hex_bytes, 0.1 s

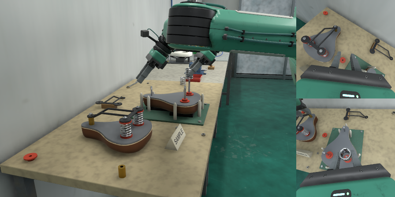R 177 240 1103, -67 74 0, -1 0 100, 35. L -38 223 944, -63 77 -7, -12 0 99, 32. Base. Camera 414, -1 31 95, 100 3 0

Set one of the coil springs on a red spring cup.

7CF7FE834800800800FFF800800800800800800B69800800800
